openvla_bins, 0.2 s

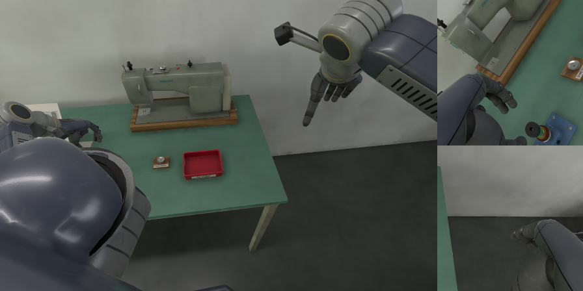R 226 -90 482, 0 65 76, 58 -62 53, 96, tips 15 -12 123, 21 106 124, 4 106 125, -13 107 122, -28 104 102. L -445 -3 719, 0 65 76, -36 71 -61, 41, tips 15 -19 124, 24 -75 126, 6 -75 125, -10 -40 66, -21 -39 59. Camera 751, 0 -65 -76

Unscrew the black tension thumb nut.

128 128 128 128 128 128 255 128 128 128 128 128 128 128 128 128 128 128 128 128 128 128 128 131 132 128 147 151 58 129 112 124 128 135 126 128 135 126 128 128 126 128 128 128
